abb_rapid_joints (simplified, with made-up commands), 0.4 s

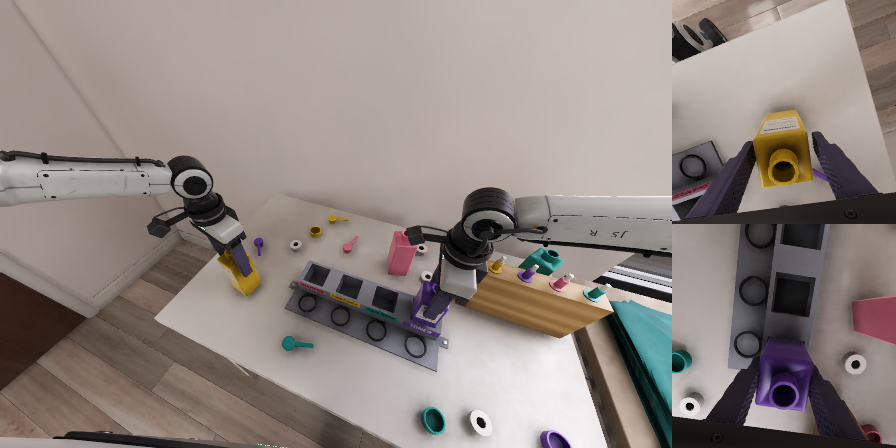R joints 98 44 -112 114 -92 72 -4, 404 -182 114, 0 0 -100, 96 -28 0, 55. L joints 105 52 -123 100 95 -67 16, 462 296 108, 0 0 -100, 48 88 0, 72. Torso joints 395. Base. Camera 151 8 586, 71 7 -71, 10 -100 0
T_ROB_R: MoveAbsJ [97.9,44.0,-112.3,114.1,-91.5,72.3,-4.2], v10, fine, tool0;
T_ROB_R: g_MoveTo 54.6;
T_ROB_L: MoveAbsJ [104.7,52.3,-123.1,100.4,95.3,-67.4,15.6], v10, fine, tool0;
T_ROB_L: g_MoveTo 72.0;
Set_torso [394.5];
Set_base [0.0,0.0,0.0];

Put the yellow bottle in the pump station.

T_ROB_R: MoveAbsJ [97.8,43.9,-112.4,114.1,-91.6,72.2,-4.2], v10, fine, tool0;
T_ROB_R: g_MoveTo 71.6;
T_ROB_L: g_MoveTo 52.0;
Set_base [-0.1,0.0,0.0];
